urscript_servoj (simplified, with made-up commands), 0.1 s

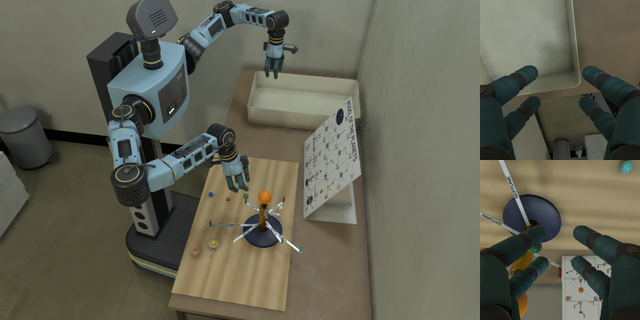R joints 94 61 -93 127 79 -80 -36, 442 -184 173, 28 6 -96, -22 97 0, 26, tips 19 -21 131, 19 21 131, -19 20 131, -19 -21 131. L joints 145 81 -127 114 104 -103 122, 386 371 272, 0 0 -100, 0 -100 0, 43, tips 19 30 131, 19 -29 131, -19 -29 131, -19 29 131. Torso joints 668. Base. Camera 738 -1008 1175, -24 66 -71, 94 34 0
right: servoj([1.6422, 1.0722, -1.6156, 2.2133, 1.3740, -1.3879, -0.6353])
right: rq_move(195)
right: set_thumb([0.019, -0.021, 0.131])
right: set_index([0.019, 0.021, 0.131])
right: set_middle([-0.019, 0.020, 0.131])
right: set_ring([-0.019, -0.021, 0.131])
left: servoj([2.5285, 1.4209, -2.2135, 1.9966, 1.8165, -1.7979, 2.1307])
left: rq_move(157)
left: set_thumb([0.019, 0.030, 0.131])
left: set_index([0.019, -0.029, 0.131])
left: set_middle([-0.019, -0.029, 0.131])
left: set_ring([-0.019, 0.029, 0.131])
set_torso([0.668])
set_base([0.000, 0.000, 0.0000])

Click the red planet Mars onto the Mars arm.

right: servoj([1.5648, 0.9770, -1.6637, 2.2127, 1.3687, -1.3886, -0.6105])
right: set_thumb([0.019, -0.022, 0.131])
right: set_middle([-0.019, 0.020, 0.130])
right: set_ring([-0.019, -0.020, 0.131])
left: servoj([2.5280, 1.4198, -2.2136, 1.9959, 1.8169, -1.7972, 2.1307])
left: set_index([0.019, -0.029, 0.132])
left: set_middle([-0.019, -0.029, 0.132])
left: set_ring([-0.019, 0.029, 0.132])
set_base([0.000, 0.000, -0.0002])
